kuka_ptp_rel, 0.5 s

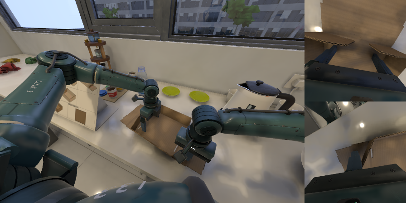R joints 91 24 -97 122 87 -84 114, 318 -37 34, 1 0 -100, 26 97 0, 0. L joints 103 37 -116 105 96 -70 -41, 444 159 15, 0 0 -100, 96 -27 0, 108. Torso joints 248. Base. Head 20 38. Camera 108 29 438, 74 27 -62, 35 -94 0

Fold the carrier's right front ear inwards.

R: PTP_REL {A1 -0.82, A2 -9.22, A3 1.45, A4 -13.13, A5 1.13, A6 -0.78, A7 -3.95}
L: GRIP(107.6)
